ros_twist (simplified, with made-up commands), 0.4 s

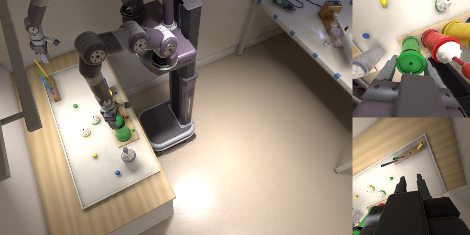R 583 -265 1082, 17 -5 -98, -30 -96 -1, 31. L 378 238 1005, -1 0 -100, -49 -87 1, 73. Base. Camera 362 883 2101, -22 -42 -88, -89 46 0

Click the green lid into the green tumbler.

right_twist: {linear: {x: 0.000, y: 0.000, z: 0.000}, angular: {x: 0.00, y: 0.00, z: 0.00}}
right_gripper: {position: 0.031}
left_twist: {linear: {x: 0.000, y: 0.000, z: -0.010}, angular: {x: 0.00, y: 0.00, z: 0.00}}
left_gripper: {position: 0.063}
cmd_vel: {linear: {x: 0.000, y: 0.000}, angular: {z: 0.000}}
